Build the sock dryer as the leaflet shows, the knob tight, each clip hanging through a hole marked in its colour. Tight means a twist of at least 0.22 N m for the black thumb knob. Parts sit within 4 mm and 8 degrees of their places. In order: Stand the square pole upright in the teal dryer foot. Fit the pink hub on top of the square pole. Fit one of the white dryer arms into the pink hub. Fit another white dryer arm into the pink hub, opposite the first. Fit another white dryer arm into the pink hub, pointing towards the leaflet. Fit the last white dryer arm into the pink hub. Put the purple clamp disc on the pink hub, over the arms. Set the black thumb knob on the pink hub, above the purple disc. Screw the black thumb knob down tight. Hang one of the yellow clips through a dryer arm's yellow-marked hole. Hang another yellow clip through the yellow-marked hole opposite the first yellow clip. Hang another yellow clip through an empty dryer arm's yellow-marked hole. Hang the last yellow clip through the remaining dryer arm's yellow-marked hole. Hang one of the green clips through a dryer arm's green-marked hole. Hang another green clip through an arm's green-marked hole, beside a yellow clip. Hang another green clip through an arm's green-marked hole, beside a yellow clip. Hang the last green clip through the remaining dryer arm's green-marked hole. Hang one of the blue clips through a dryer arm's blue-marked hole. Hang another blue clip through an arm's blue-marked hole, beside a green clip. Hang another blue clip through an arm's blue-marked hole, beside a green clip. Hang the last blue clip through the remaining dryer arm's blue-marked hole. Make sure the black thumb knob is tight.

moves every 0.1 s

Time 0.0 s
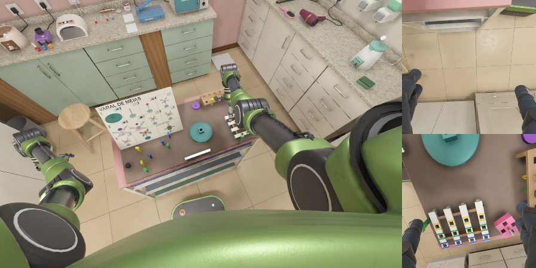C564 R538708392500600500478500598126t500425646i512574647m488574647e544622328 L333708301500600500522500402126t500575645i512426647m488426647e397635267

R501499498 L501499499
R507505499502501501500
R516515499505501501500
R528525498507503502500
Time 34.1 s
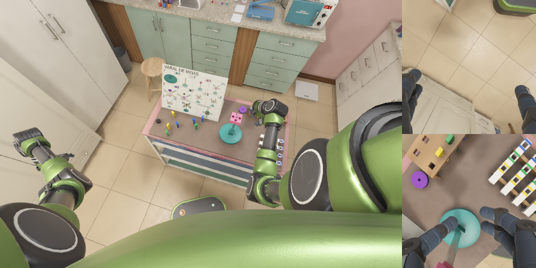C564 R577704373510599510550504413031t500476645i512523646m488523646e555653269 L333708301500600500522500402126t500575645i512426647m488426647e397634268

R530530476498524504500
R530529476498524504500
R530529476498524504500
R530528477498525503500
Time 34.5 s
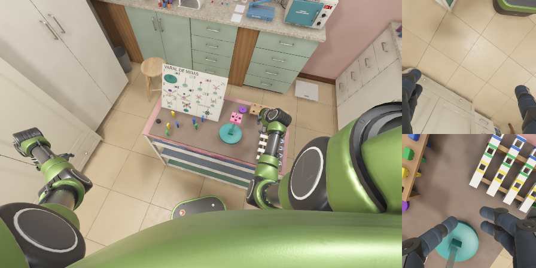C564 R587715365507600505521503402031t500476645i512523646m488523646e555654266 L333708302500600500522500402126t500575645i512426647m488426647e397634268

R531528477498525503500
R531527477499525503500
R531528476499524504500
R531527475499524504500
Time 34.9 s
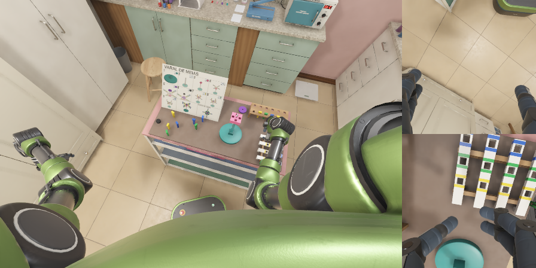C564 R596723359504600502497502400031t500476645i512523646m488523646e555654264 L333708302500600500522500402126t500575645i512426647m488426647e397634268

R529525477499522503500
R525521480499519502500
R516514487500512501500
R509507493
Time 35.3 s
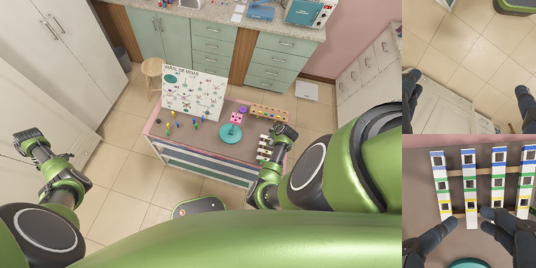C564 R605731352500600500472500404031t500476645i512523646m488523646e555654264 L333708302500600500522500402126t500575645i512426647m488426647e397634268

R503502497500502500500
hold
hold
hold
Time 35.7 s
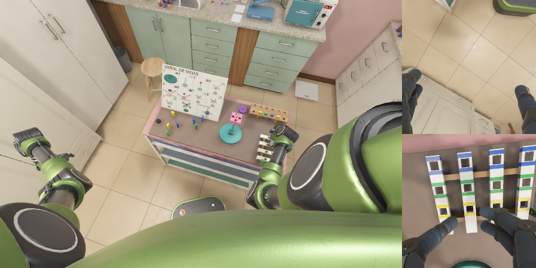C564 R606732351500600500471500404031t500476645i512523646m488523646e555654264 L333708302500600500522500402126t500575645i512426647m488426647e397634268

R502509499500499500500
R502517499500498500500
R502523498
R502522499
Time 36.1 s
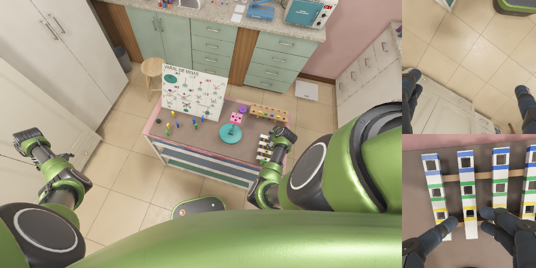C564 R606737351500600500472500404031t500476645i512523646m488523646e556654265 L333708302500600500522500402126t500575645i512426647m488426647e397634268

R501520499
R501518499t500504500i500497500m500496500
R500513499i500496500m500495500
R501508499t500504500
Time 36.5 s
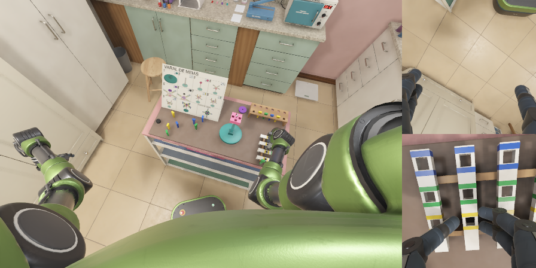C564 R606742351500600500472500404025t500479645i512521646m488520647e558654267 L333708302500600500522500402126t500575645i512426647m488426647e397634268

R501504499t500504500i500496500m500495500
R501502499t500504500i500496500m500495500
Rt500504500i500496500m500495500
R500500499500501500500t500501500i500501500m500499500
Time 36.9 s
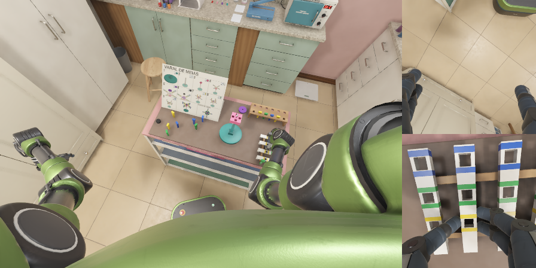C564 R606743351500600500472500404019t500481646i512518647m488517647e558654268 L333708302500600500522500402126t500575645i512426647m488426647e397634268

Rt500509496i500494498m500493497
R500501499500502500500t500519492i500486495m500485494
R501501499500502500500t500525487i500480492m500480491
R501499499500502500500
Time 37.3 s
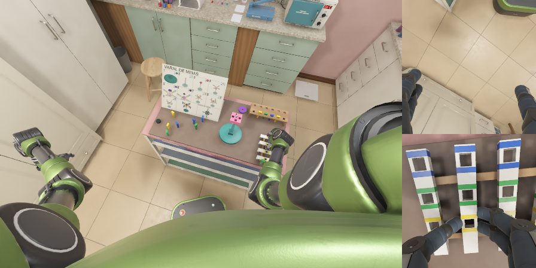C564 R606743351500600500470500405016t500484644i512517646m488516646e558654267 L333708302500600500522500402126t500575645i512426647m488426647e397634268

R501491499i500480492m500479491
R501483499t500522490
R501476500
R500474499
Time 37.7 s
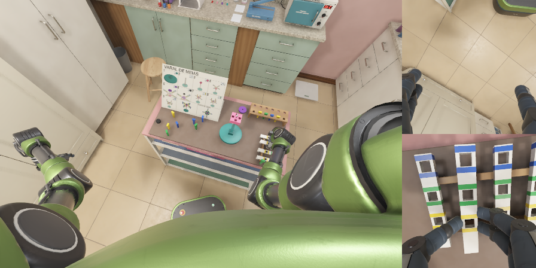C564 R606738351500600500470500405016t500484644i512517646m488516646e557654266 L333708302500600500522500402126t500575645i512426647m488426647e397634268

R500480499500499500500
hold
hold
hold
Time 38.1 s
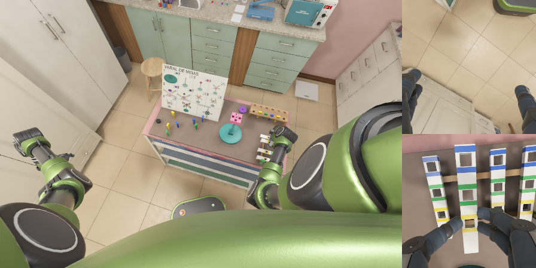C564 R606734351500600500471500404016t500484644i512517646m488516646e556654265 L333708302500600500522500402126t500575645i512426647m488426647e397634268

hold
R496491508500494500500
R490481516499487500500
R483472525499481500500
R479469529498477500500
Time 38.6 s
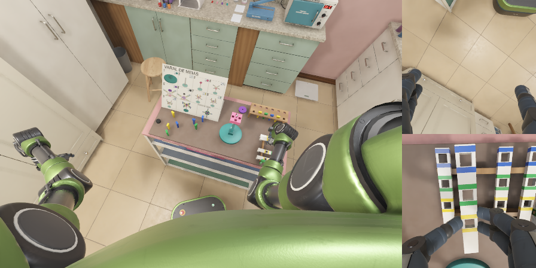C564 R604730355501600499481499402016t500484644i512517646m488516646e556654266 L333708302500600500522500402126t500575645i512426647m488426647e397634268

R478470531498476500500
R478469532498475500500
R477470533499475500500
R477470534499475500500
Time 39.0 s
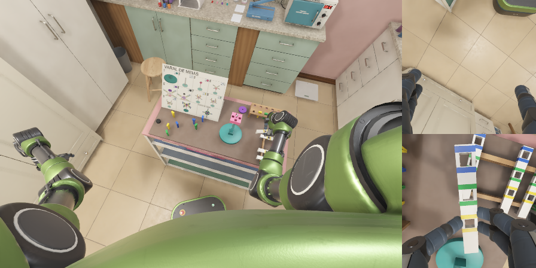C564 R596721365502600497507497400016t500484644i512517646m488516646e559653272 L333708302500600500522500402126t500575645i512426647m488426647e397634268

R476470535500475501500
R476469535500475501500
R475468535500475501500
R475467535501475501500
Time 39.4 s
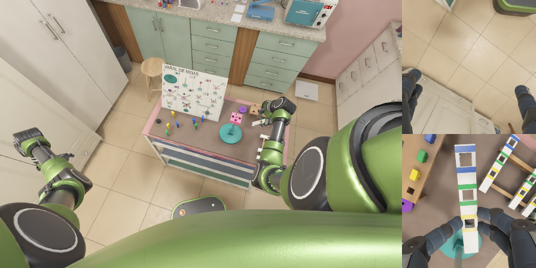C564 R588711376502600497534496406016t500484644i512517646m488516646e561651281 L333708301500600500522500402126t500575645i512426647m488426647e397634268

R474467533501475500500
R473467531501475501500
R472467528501475500500
R471467525502475500500
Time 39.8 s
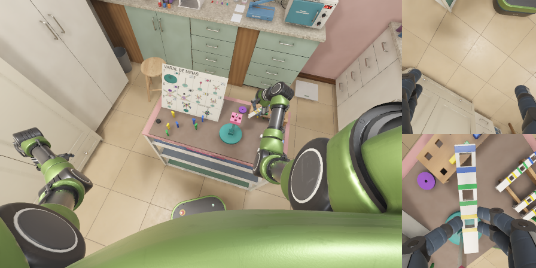C564 R580701387503600499559497419016t500484644i512517646m488516646e562648291 L333708301500600500522500402126t500575645i512426647m488426647e397634268

R469469521502475500500
R469472516501475501500
R467476510501475501500
R467480505500475501500
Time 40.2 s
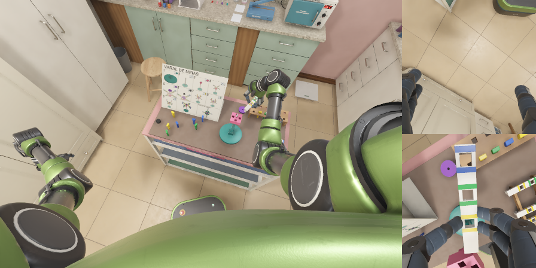C564 R570692393503600501579498438016t500484644i512517646m488516646e562645298 L333708301500600500522500402126t500575645i512426647m488426647e397634268

R466486497499474500500
R467491491499475500500
R469497486498477500500t500521490i500479491m500478490
R474500484498481501500
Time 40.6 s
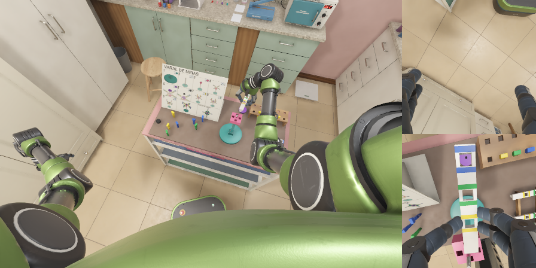C564 R560688392503600501591498459016t500484644i512517646m488516646e559644299 L333708301500600500522500402126t500575645i512426647m488426647e397634268

R482501487498487501500
hold
hold
hold
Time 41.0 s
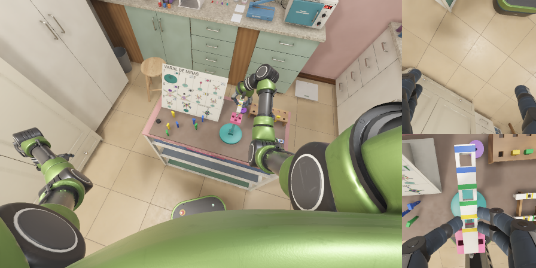C564 R554689389502600500596498473016t500484644i512517646m488516646e558644299 L333708301500600500522500402126t500575645i512426647m488426647e397634268

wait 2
R501500499
R501502499500500499500
R501505499500500498500
R500507499
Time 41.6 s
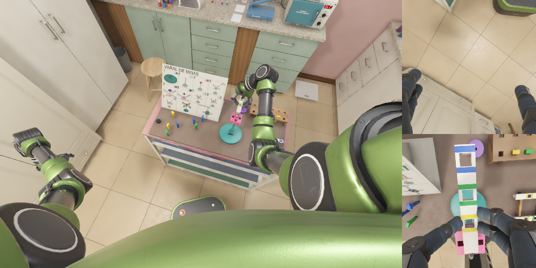C564 R554689389503600500596497473016t500484644i512517646m488516646e558644299 L333708301500600500522500402126t500575645i512426647m488426647e397634268

R500507499
R500507499
R501507499
R501507499
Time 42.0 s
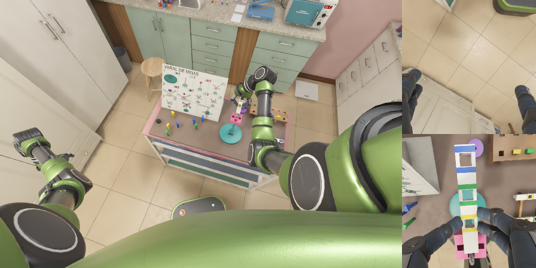C564 R554692389504600499596496473016t500484644i512517646m488516646e557645299 L333708301500600500522500402126t500575645i512426647m488426647e397634268

R501507499
R501507499
R501507499
R501507499t500521491
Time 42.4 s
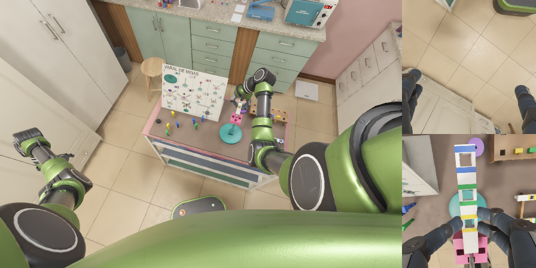C564 R554694389504600499596496473016t500484644i512517646m488516646e557645298 L333708301500600500522500402126t500575645i512426647m488426647e397634268

R501506498
hold
hold
hold
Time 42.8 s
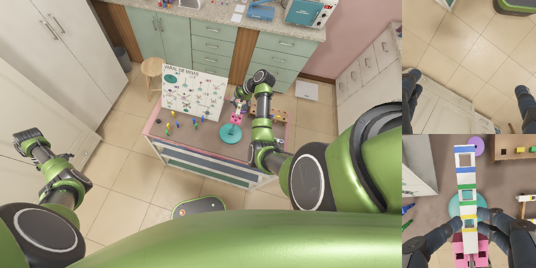C564 R554696388504600499596496473016t500483644i512517646m488516646e557645298 L333708301500600500522500402126t500575645i512426647m488426647e397634268

hold
Rt500511496i500489496m500489496
R501498499t500501500i500499500m500499500
Rt500499500i500501500m500501500
R501496500t500498500i500503500m500503500
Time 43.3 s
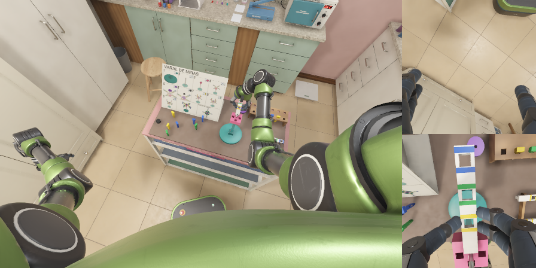C564 R554696388504600499596496473019t500482645i512518646m488517647e557645298 L333708301500600500522500402126t500575645i512426647m488426647e397634268

R501488500t500497500i500504500m500504500
R501478502500499500500t500497500
R504466509500496500500m500504500
R507459516501493500500t500497500i500502500
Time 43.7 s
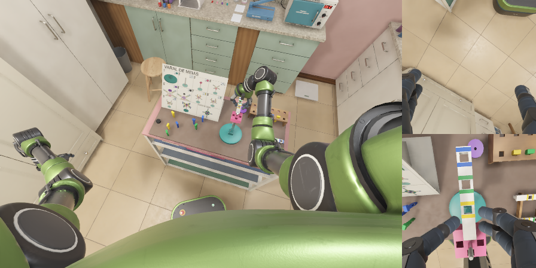C564 R554692389504600499596496473025t500479645i512521646m488521647e557644300 L333708301500600500522500402126t500575645i512426647m488426647e397634268

R508458519501492500500
R508464518501492500500
R506475512t500499500i500501500m500501500
hold
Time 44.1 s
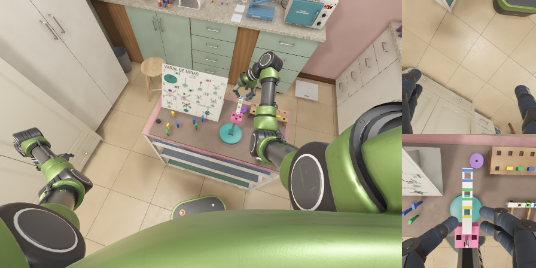C564 R557679395504600501598496482029t500476645i512523647m488523646e559639307 L333708301500600500522500402126t500575645i512426647m488426647e397634268

hold
hold
hold
hold
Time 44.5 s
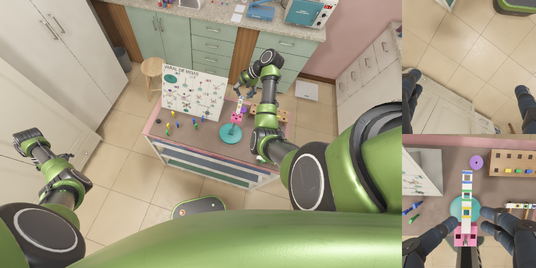C564 R557677396504600501598496483030t500476645i512523647m488523647e559639308 L333708301500600500522500402126t500575645i512426647m488426647e397634268

B499498500
B498493499
B495485498
R503500499500500500500 B492476496
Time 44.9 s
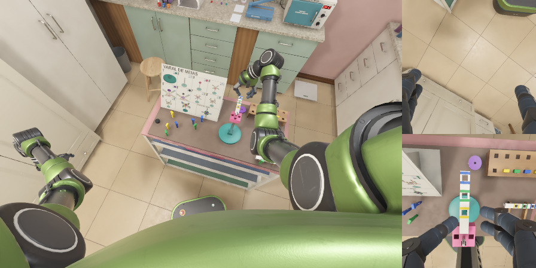C564 R558677396505600501598496483030t500476645i512523647m488523647e562639308 L334708301501600500522500402126t500575645i512426647m488426647e400634268

B489467495
B487459493
B485453492
B483447491
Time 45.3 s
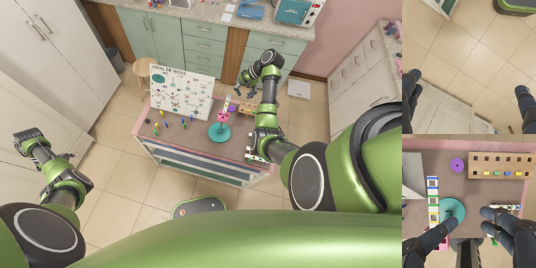C564 R558677396505600501598496483030t500476645i512523647m488523647e560639308 L334708301500600500522500402126t500575645i512426647m488426647e398635267

B481442491
B480437491
B479434490
B478431489
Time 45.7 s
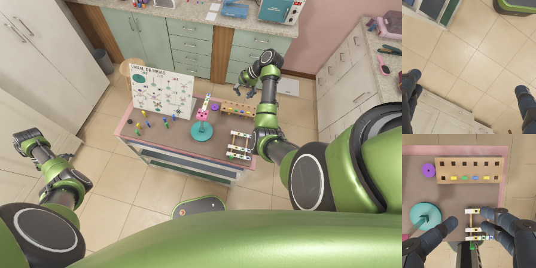C564 R557677396505600501598496483030t500476645i512523647m488523647e560639308 L333708301500600500522500402126t500575645i512426647m488426647e398634267

B477429488
B476428488
B476429489
B477430489
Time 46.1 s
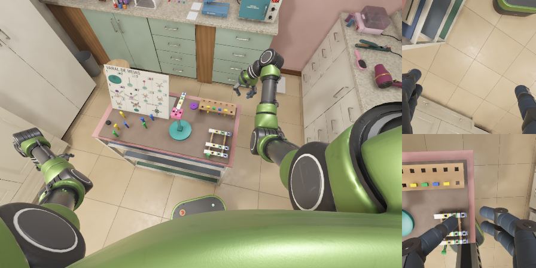C564 R557678396504600501598496483030t500476645i512523647m488523647e559639308 L333707301500600500522500402126t500575645i512426647m488426647e397634267

B479433489
B480437490
B481441491
B482446492
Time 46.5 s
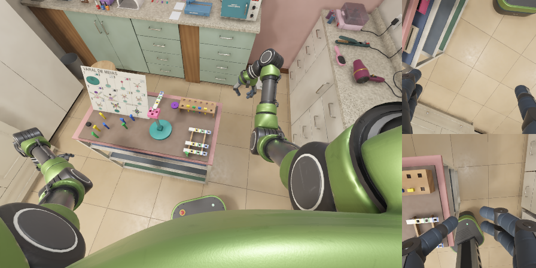C564 R557678396504600501598496483030t500476645i512523647m488523647e558639308 L333707301500600500522500402126t500575645i512426647m488426647e396634268

B485452492
B487460493
B489467494
B491475496
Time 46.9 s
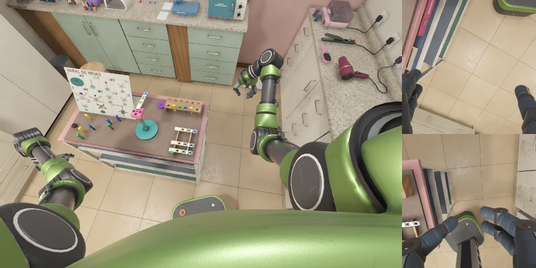C564 R556678396504600501598496483030t500476645i512523647m488523647e559639308 L332707301500600500522500402126t500575645i512426647m488426647e397634268

B495483498
B498491499
B500495501
B502490506
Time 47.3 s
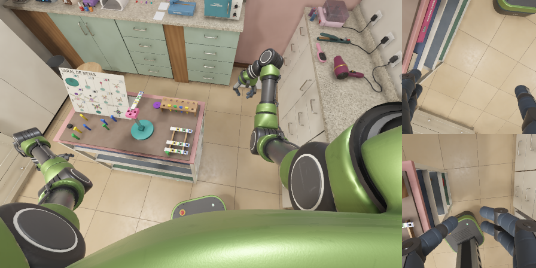C564 R556678396504600501598496483030t500476645i512523647m488523647e558639309 L332707301500600500522500402126t500575645i512426647m488426647e396634268

B504480512
B507469518
B509460523
B511451528
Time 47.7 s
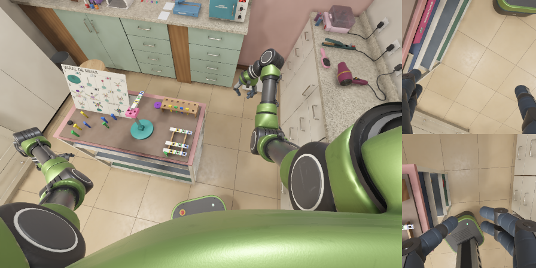C564 R559677396505600501598495483030t500476645i512523647m488523647e562639310 L335708302501600500522500402126t500575645i512426647m488426647e400635269

B512444532
B514439535
B515435538
B517432540
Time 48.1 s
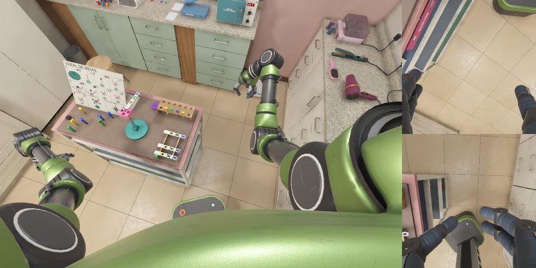C564 R557678396504600501598496483030t500476645i512523647m488523647e559639309 L333708302500600500522500402126t500575645i512426647m488426647e397634268

B517431541
B517431540
B516432539
B515434537
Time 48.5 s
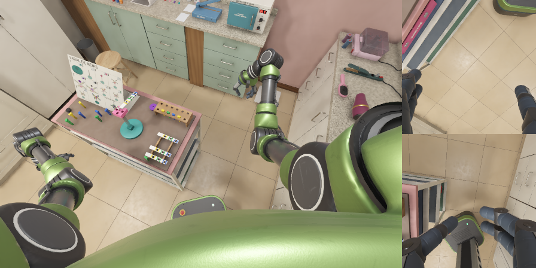C564 R557678396505600501598496483030t500476645i512523647m488523647e559639309 L333708301500600500522500402126t500575645i512426647m488426647e397634268

B514439535
B513445532
B511452528
B509460524
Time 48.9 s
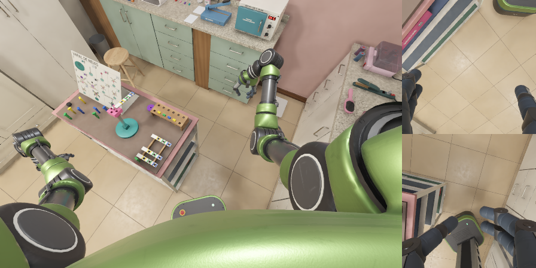C564 R556678396504600501598496483030t500476645i512523647m488523647e558639308 L332707301500600500522500402126t500575645i512426647m488426647e396634267

B507469518
B505479513
B502489506
B504495502
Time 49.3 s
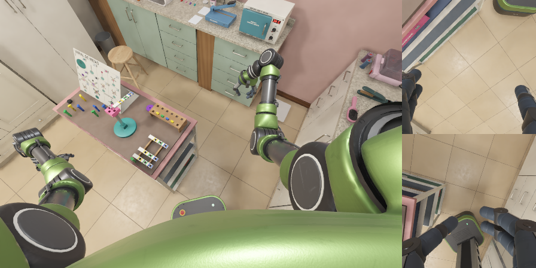C564 R556678395504600501598496483030t500476645i512523647m488523647e558639307 L332707301500600500522500402126t500575645i512426647m488426647e396634267

B513494500
B525488500
B536482500
B543478500
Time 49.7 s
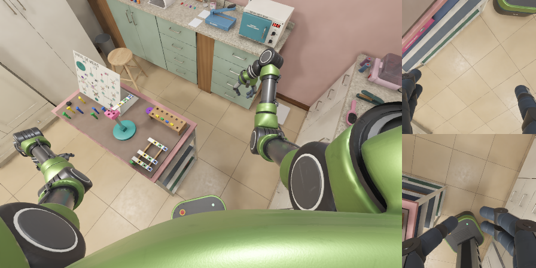C563 R558676398505600502598495483030t500476645i512523647m488523647e561639315 L334708303501600501522500402126t500575645i512426647m488426647e399634274

B545477500
B541479500
B531484500
B519490500
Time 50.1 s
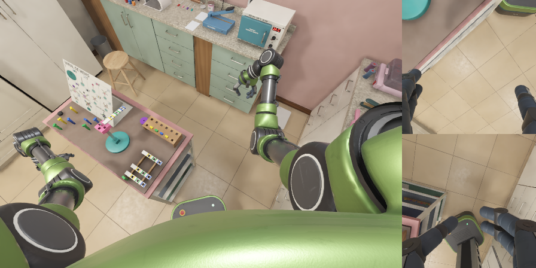C564 R556679394504600500598496483030t500476645i512523647m488523647e558639305 L332707299500600499522499402126t500575645i512426647m488426647e396634264

hold
hold
hold
hold
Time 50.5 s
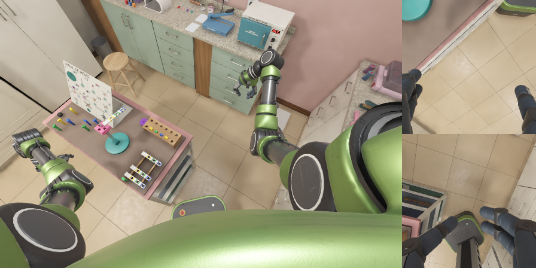C564 R557677395504600501598496483030t500476645i512523647m488523647e559639308 L333707300500600500522500402126t500575645i512426647m488426647e398635267

hold
hold
hold
hold
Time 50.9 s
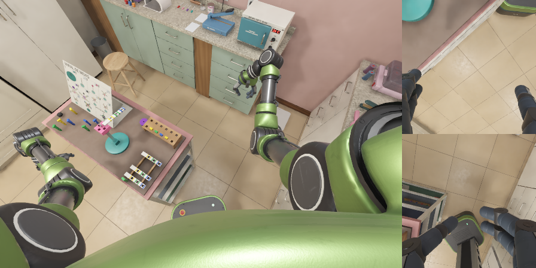C564 R557678396504600500598496483030t500476645i512523647m488523647e559639308 L333708301500600500522500402126t500575645i512426647m488426647e397634267

hold
hold
hold
hold
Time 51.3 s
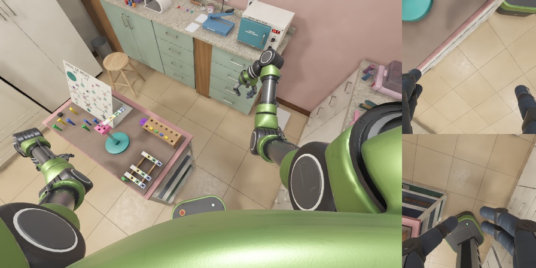C564 R557677396504600501598496483030t500476645i512523647m488523647e559639309 L333708301500600500522500402126t500575645i512426647m488426647e397635268

hold
L508505499501503501500t500497500i500503500m500503500
L514511498501506501500t500489500i500511500m500511500
L521516496502509501500t500488500i500512500m500512500
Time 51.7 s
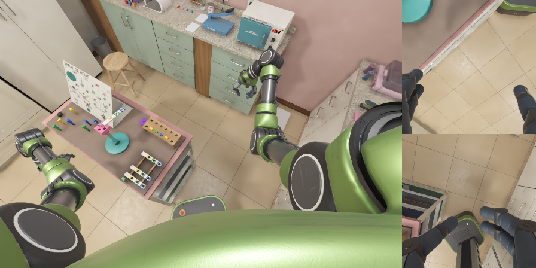C564 R557678396505600501598496483030t500476645i512523647m488523647e559639308 L335709301500600500520500402124t500571646i512430647m488430647e399636266

L523517496502510501500t500489500i500511500m500511500
L525517497502511501500t500489500i500511500m500511500
L526517498501511501500t500489500i500511500m500511500
L527516498501511501500t500489500i500511500m500511500
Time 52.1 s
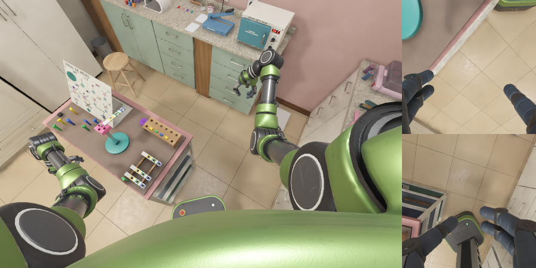C564 R557677396504600501598496483030t500476645i512523647m488523647e559639309 L342715301499600502508502400095t500557646i512445647m488445647e407641263

L527515497501510501500t500489500i500511500m500511500
L528513496501510501500t500489500i500511500m500511500
L529512496501510501500t500489500i500511500m500511500
L530511496501510501500t500489500i500511500m500511500
